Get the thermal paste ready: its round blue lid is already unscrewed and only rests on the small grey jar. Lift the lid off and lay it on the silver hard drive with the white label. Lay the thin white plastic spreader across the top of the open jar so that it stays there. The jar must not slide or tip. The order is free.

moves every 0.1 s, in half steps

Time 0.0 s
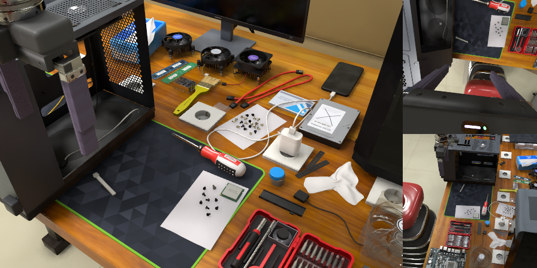C541 R450591354500600500582500442128

R500498500
R506500501
R515502505500500500492
R533508512
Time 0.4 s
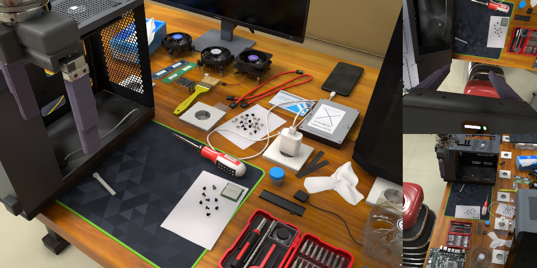C541 R451591355500600500582500442120

R554514518500500500491
R572518526
R587522531500500500491
R598526533
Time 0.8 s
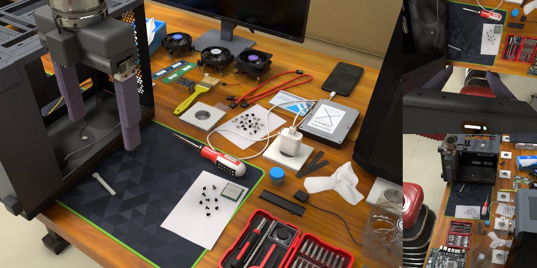C541 R468596360499600500582501442102

R602528536501500497491
R602528536
R602526536501500497491
R602526536
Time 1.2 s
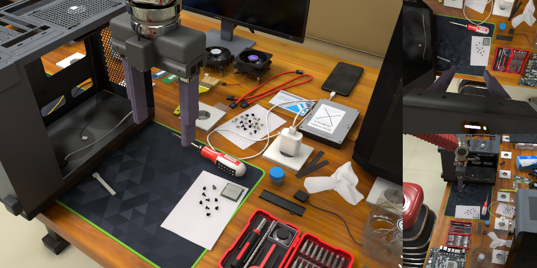C541 R489602368499600500582501442085

R601526534501500497491
R601526534
R600526537501500497490
R600528537
